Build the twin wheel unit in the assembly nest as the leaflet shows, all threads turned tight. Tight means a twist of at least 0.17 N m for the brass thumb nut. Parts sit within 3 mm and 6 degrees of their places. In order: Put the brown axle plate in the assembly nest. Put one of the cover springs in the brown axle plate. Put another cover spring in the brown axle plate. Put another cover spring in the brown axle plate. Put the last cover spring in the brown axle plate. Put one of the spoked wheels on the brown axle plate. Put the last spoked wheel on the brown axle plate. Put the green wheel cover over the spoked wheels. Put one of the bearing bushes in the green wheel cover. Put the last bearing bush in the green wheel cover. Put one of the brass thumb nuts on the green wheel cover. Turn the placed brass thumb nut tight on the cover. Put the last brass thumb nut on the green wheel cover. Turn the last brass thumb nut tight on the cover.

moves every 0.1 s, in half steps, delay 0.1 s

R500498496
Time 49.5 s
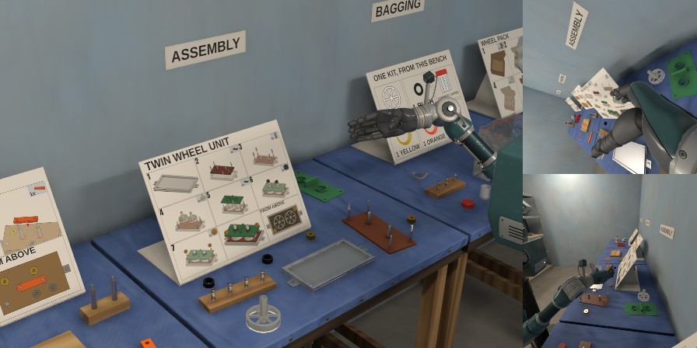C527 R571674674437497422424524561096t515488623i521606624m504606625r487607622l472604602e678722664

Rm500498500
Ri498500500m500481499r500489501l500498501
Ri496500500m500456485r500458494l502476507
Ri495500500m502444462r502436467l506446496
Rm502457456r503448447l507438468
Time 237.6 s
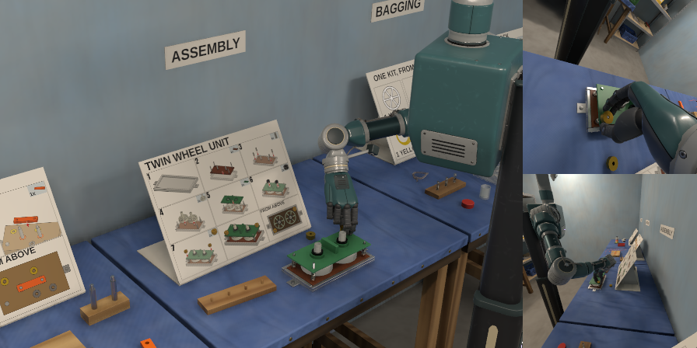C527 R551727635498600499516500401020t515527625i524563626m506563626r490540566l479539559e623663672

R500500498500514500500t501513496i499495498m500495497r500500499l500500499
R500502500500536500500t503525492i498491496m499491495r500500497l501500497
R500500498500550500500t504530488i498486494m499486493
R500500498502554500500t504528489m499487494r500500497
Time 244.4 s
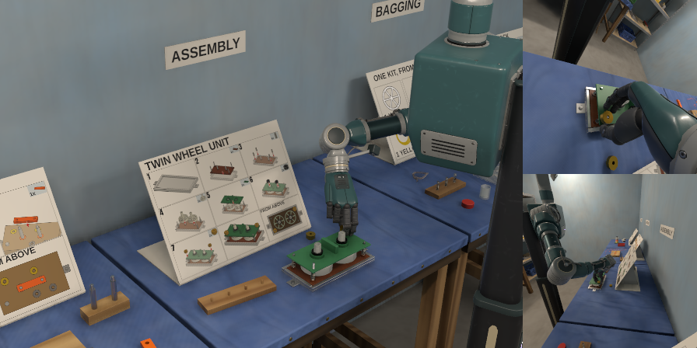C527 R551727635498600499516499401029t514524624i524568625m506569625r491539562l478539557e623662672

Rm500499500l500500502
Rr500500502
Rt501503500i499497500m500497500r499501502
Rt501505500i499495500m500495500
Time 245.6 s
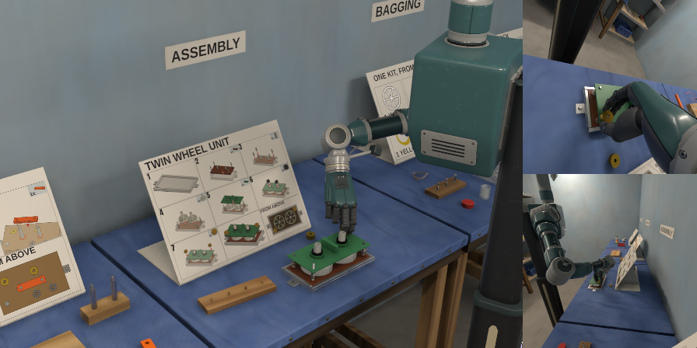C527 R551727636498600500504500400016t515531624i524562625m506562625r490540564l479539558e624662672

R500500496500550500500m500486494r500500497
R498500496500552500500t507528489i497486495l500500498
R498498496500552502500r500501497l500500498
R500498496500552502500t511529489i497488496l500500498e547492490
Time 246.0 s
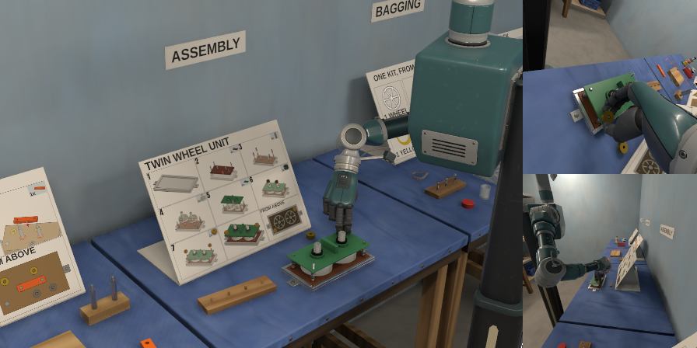C527 R551727636499600500467499406015t509531624i525559624m506562625r490540561l479540555e633660672

R498500496500548500500
R498500498500530500500t514529488i497489496m499485493r500501497l500501498
hold
Rt516529488l500501498
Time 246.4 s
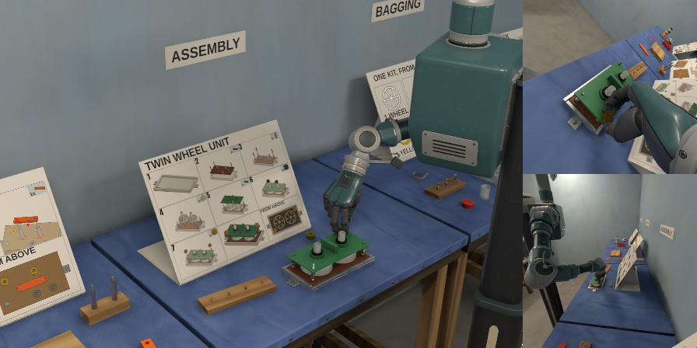C527 R551727636498600499443498418014t508532623i525559625m506562625r490541557l478541553e641659670

hold
Rt513522492i497490496m499489495r500501499
Rt504508499i499496499m500496499r500501500
R502500494t497499500i500498500m500503501r500500501l500500501
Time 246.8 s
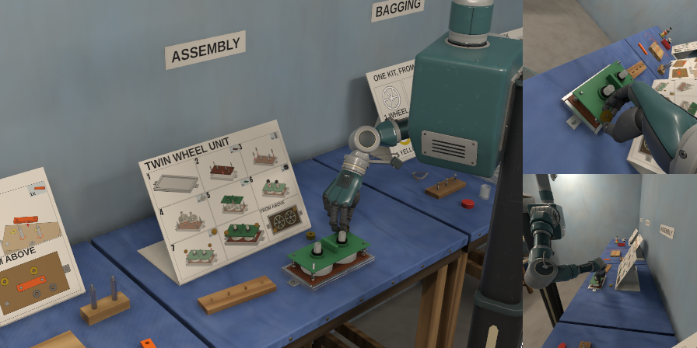C527 R551727636498600499443498418014t511532624i525562625m506560624r490542556l478541551e641659670

Rt497499500i500499500m501504501r500499501
Rt499499499i500501499m500504500
Rt500499499i500502499m500504500
Rt502495499i500506499m500506500r500500501l500499501
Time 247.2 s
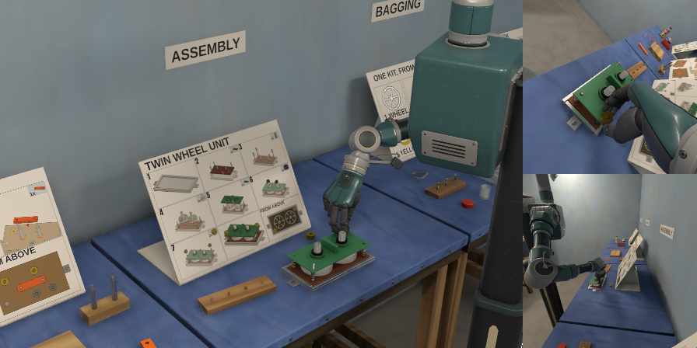C527 R551727636498600499443498418019t507529624i525562625m506564625r490541557l478541552e641659670

Rt505493500i499507500r500500502
Rt506495501r500499506l501498503
Rt505498501i499503501l501498504
Rr500500503l501498503
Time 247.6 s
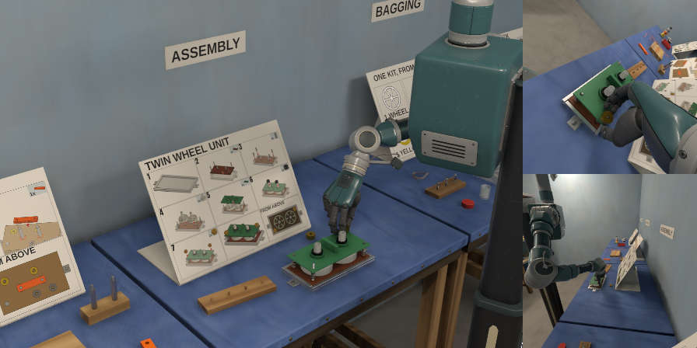C527 R551727636498600499443498418031t512523624i524569625m506569625r490541561l478540554e641659670

R500498498r500500502l501499503
Rt501501500r500500502
hold
Rr500500502l500500501
hold
Rl500501501
R502498498t500499501i500501500m500502501
R502494498l500501501
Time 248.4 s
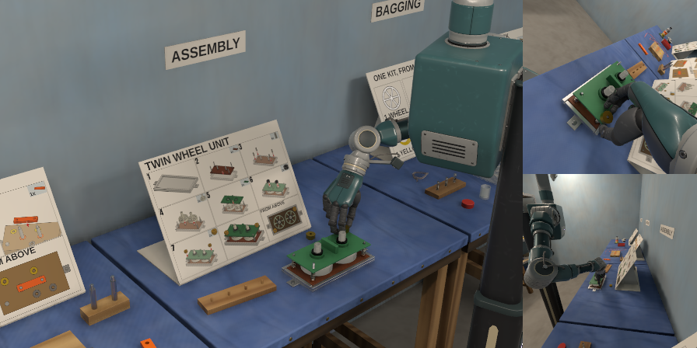C527 R551727636498600499443498418031t515524624i524570626m506569625r490540566l479538559e641659670

R500490496m500501500
R500480496
R496470500t501499500i500501500m500501500
R485466507
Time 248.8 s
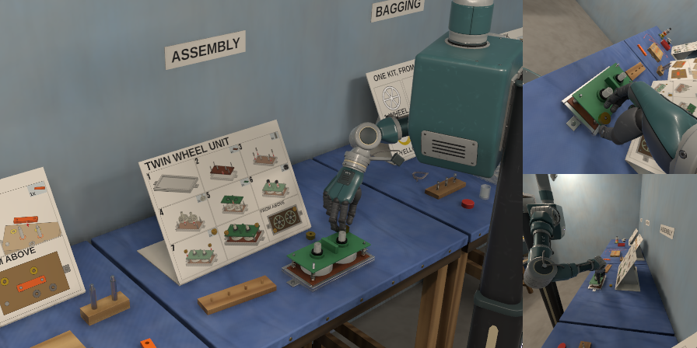C527 R551724636498600499443498418033t514523625i524571626m506571625r490540566l479539559e641658671

R469470516502498500500i500501500m500501500
R441494531502494500500
R420520544500490500500
R424538542498490500500
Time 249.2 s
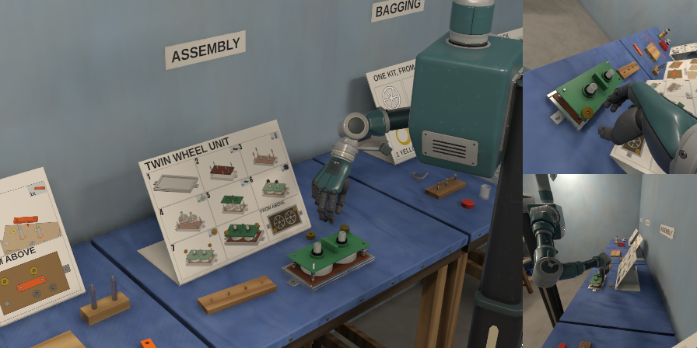C527 R542720641498600500445499416035t515522625i524572626m506572625r490540566l479539559e635659672

R441546531500492500500
R469544516
R490532505502498500500
R500518500
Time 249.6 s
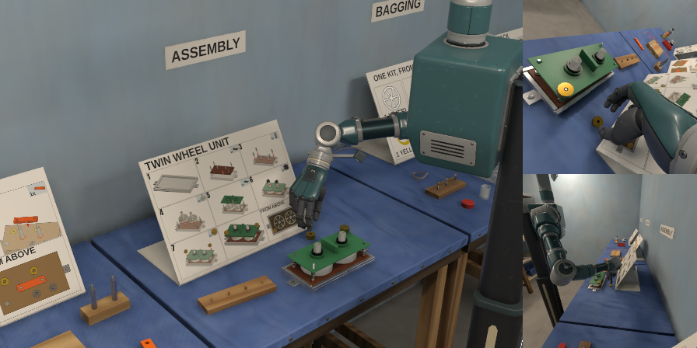C527 R531730647499600499449499414035t515522625i524572626m506572625r490540566l479539559e621666669

R500506498
hold
hold
R500514498
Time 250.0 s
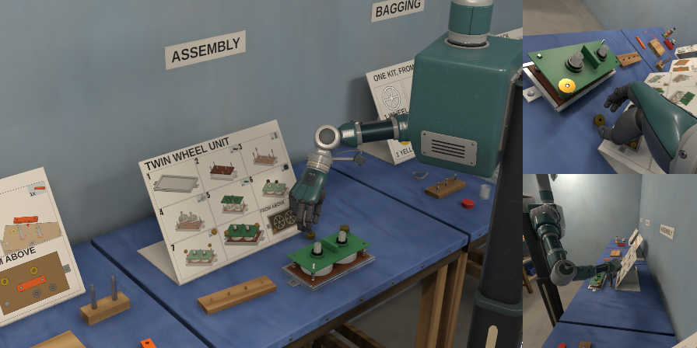C527 R531731647498600500449499414035t515522625i524572626m506572625r490540566l479539559e621667668

R502530500
R502530498
R500522498
R500514498
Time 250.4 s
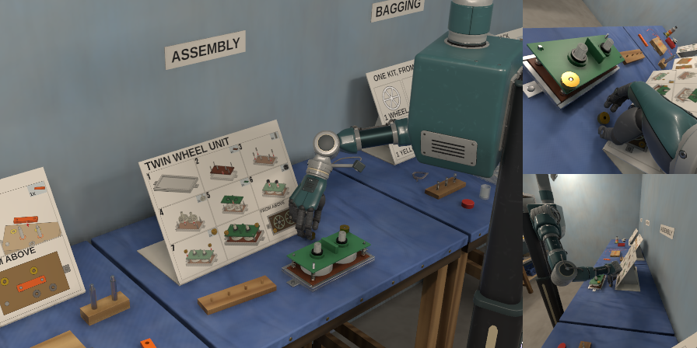C527 R531736647498600500449499414035t515522625i524572626m506572625r490540566l479539559e620669667

R500510498t500505500i500497500m500497500
Rt500507500i500494500m500495500
Rm500495500
Rt500506500i500494500m500495500
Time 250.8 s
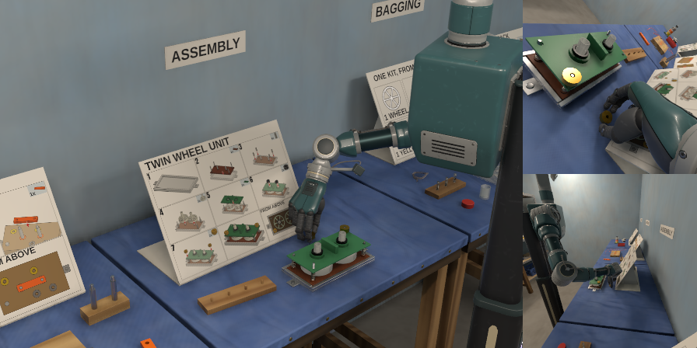C527 R531738647498600500449499414025t515527625i524567626m506568625r490540566l479539559e619670666

Rt500506500i500494500m500495500
R502500496i500494500m500495500
Rt500500499i500499499m500495500
Rt500505498i499497499m500499499
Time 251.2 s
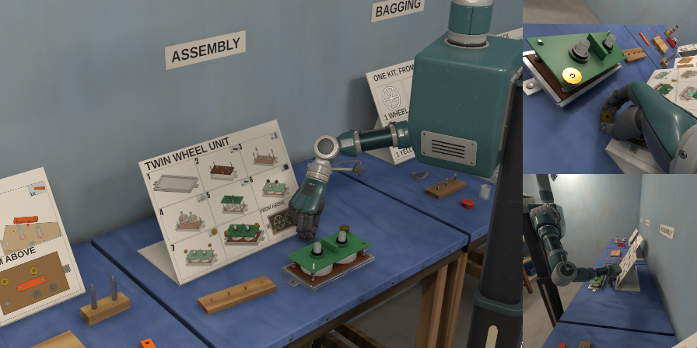C527 R531738647498600500449499414019t515529626i524564626m506563626r490540566l479539559e620670666

Rt501511497i499495498m500498498r500500499l500500499
Rt501513497i499494499r500500497l501500497
Rm500497499
Rr500500497
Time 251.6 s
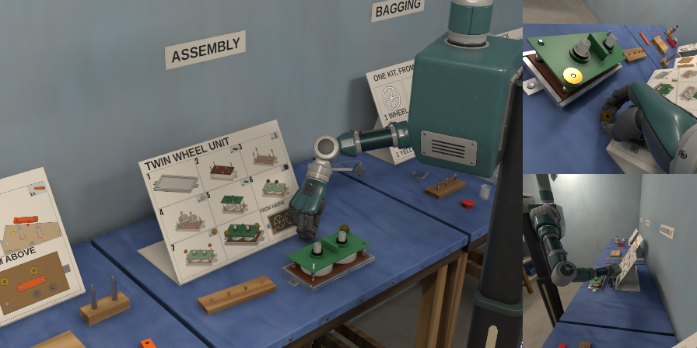C527 R531738647498600500449499414018t515531625i524564626m506563625r490540564l479539558e620670666

Rt502510498m500496499r500500497l500500498
Ri499493498l500500498
Rr500500497l500500498
R500498498r500500497l501501498
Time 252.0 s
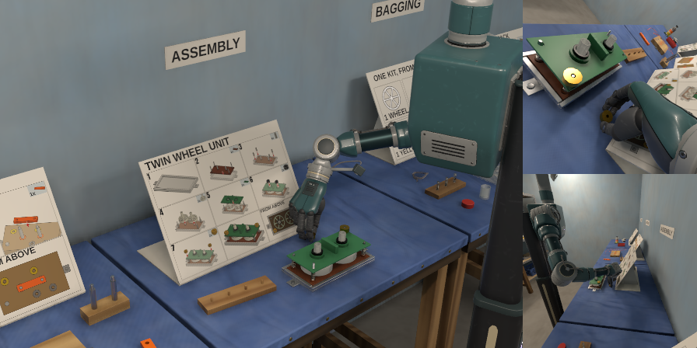C527 R531738647498600500449499414018t515530625i525564626m506563625r490540561l479539555e620670666

R500496498
R500490498r499501498l500501498
R500482498
R500472498
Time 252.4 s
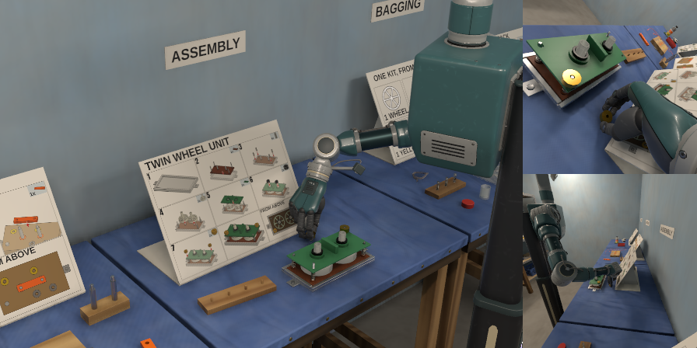C527 R531737647498600500449499414018t515530625i525563626m506563625r490541558l479540553e620669666

R501460492t501511497r500501499l500501499
R499450482500498500500i498493498
R497440458500490500500t502512497r500501499l500501499
R495436433500482500500r500501499
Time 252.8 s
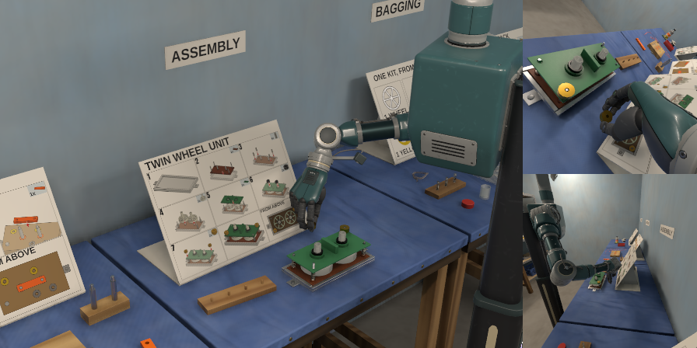C527 R531728645498600500451499413018t515530625i524563626m506563625r490542557l478541552e621667669

R495442409500474500500
R494454395500470500500r500501499
R495466391498470500500
R497476391500472500500t501513497i499492498
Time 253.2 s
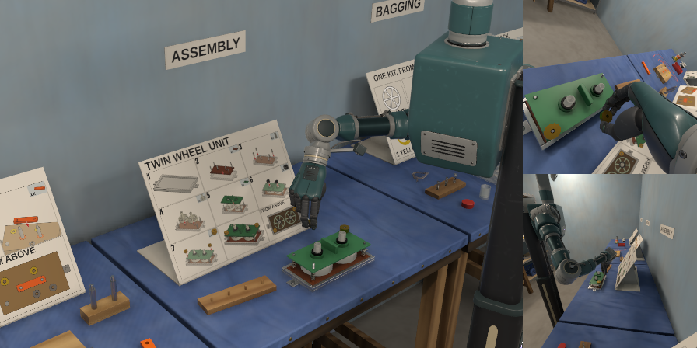C527 R530716622498600499471499404018t515530625i524564626m506563625r490543556l478542551e613669667

R497488391500470498500m500496499
R497498393498470498500t501513496
R495514409498472500500m500495498
R498528430500476500500t502513496i498491497
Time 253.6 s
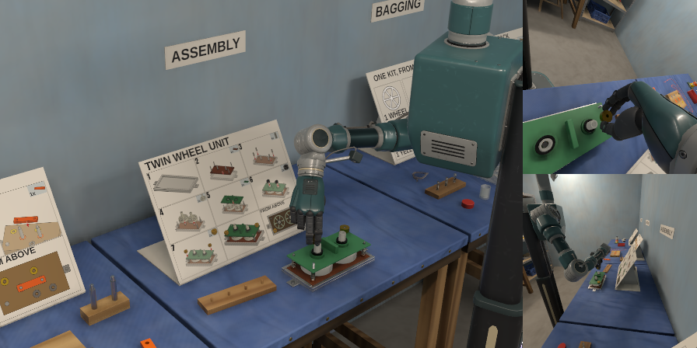C527 R529715603499600499490499400017t515531625i525564626m506563625r490543556l478542551e604673662

R499532458500486500500
R502528480
R502516494500498502500
hold
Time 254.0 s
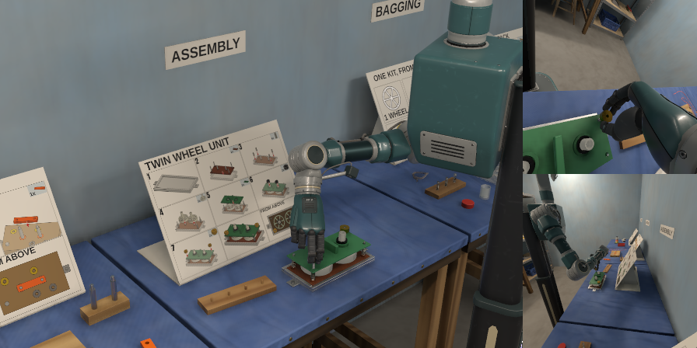C527 R529722595499600499499499400017t515531625i524564626m506563625r490543556l478542551e599677656

R500500498500500500500
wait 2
R498500498
R498502498
R500506498
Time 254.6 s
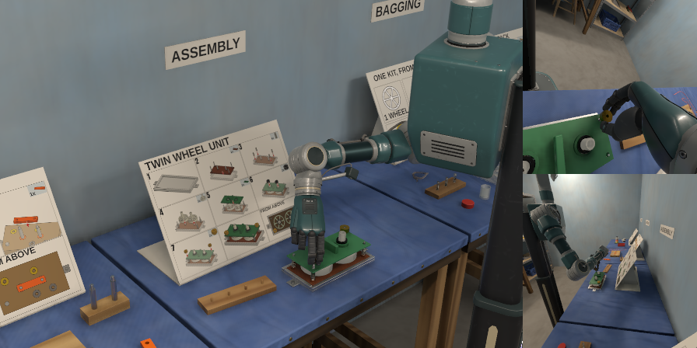C527 R529722595499600499500499400017t515531625i524564626m506563625r490543556l478542551e599677656

R500510498
R500512498
R500512498
R502512498
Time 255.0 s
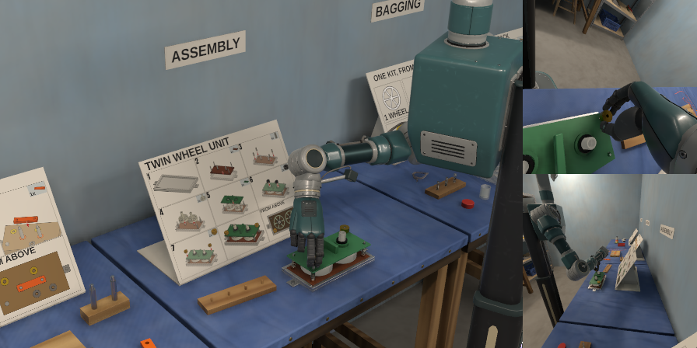C527 R529724595499600499500499400017t515531625i524564626m506563625r490543556l478542551e599677656

R500508496
R500504496
hold
hold
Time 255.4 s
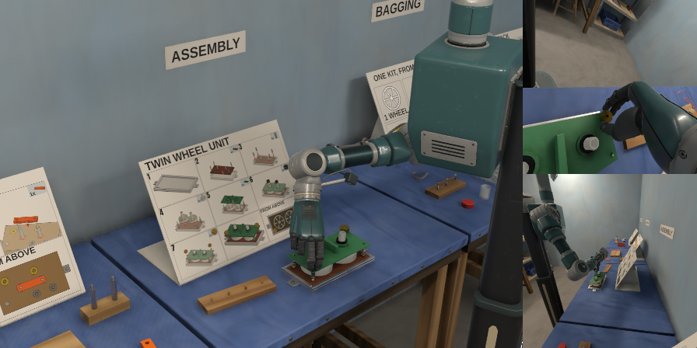C527 R529725595499600499500499400017t515530625i524563626m506562625r490543556l478542551e599678655

R500500498
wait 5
R502500496500542500500
R502500496502586500500t501512497i499493498m500497499
R504500496502602500500t501511497e597524470
R502500494500602500500m500498499
